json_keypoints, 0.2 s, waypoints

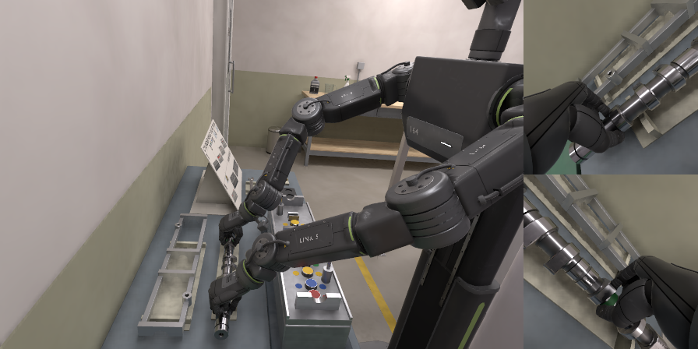R 597 -133 890, -2 -14 -99, 99 -13 -1, 6, tips 13 25 104, 16 51 106, 5 37 57, -8 34 51, -17 33 46. L 630 119 893, -1 0 -100, -99 14 1, 6, tips 13 -26 104, 13 -52 105, 5 -37 57, -8 -34 51, -18 -34 46. Base. Camera 679 625 1454, -19 -90 -40, -98 18 8
{"right": {"points": [599.5, -116.2, 1009.0, 583.6, -130.9, 890.3, 609.5, -134.4, 890.1], "thumb": [13.5, 25.2, 104.0], "index": [15.5, 51.0, 105.6], "middle": [5.3, 36.8, 56.7], "ring": [-8.2, 33.8, 50.6], "little": [-17.3, 32.9, 46.3]}, "left": {"points": [630.4, 118.4, 1012.9, 617.0, 120.3, 893.0, 642.7, 116.8, 892.9], "thumb": [12.6, -25.9, 103.9], "index": [12.9, -52.1, 105.1], "middle": [5.4, -36.6, 56.6], "ring": [-8.2, -33.6, 51.3], "little": [-17.6, -33.8, 46.4]}, "base": [0.0, 0.0, 0.000]}

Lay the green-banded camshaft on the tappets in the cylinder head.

{"right": {"points": [597.1, -116.5, 1056.7, 586.0, -131.0, 937.7, 605.8, -133.5, 937.8], "thumb": [14.7, 46.7, 95.5], "index": [16.7, 27.9, 94.7], "middle": [5.3, 36.8, 55.2], "ring": [-8.4, 33.9, 50.5], "little": [-17.4, 32.9, 45.3]}, "left": {"points": [628.6, 119.0, 1058.4, 618.4, 120.2, 938.5, 638.3, 117.7, 938.4], "thumb": [15.6, -44.8, 96.9], "index": [16.9, -32.1, 97.1], "middle": [5.3, -36.5, 55.2], "ring": [-8.2, -33.6, 49.8], "little": [-17.6, -33.2, 45.4]}, "base": [-0.4, 0.2, 0.000]}
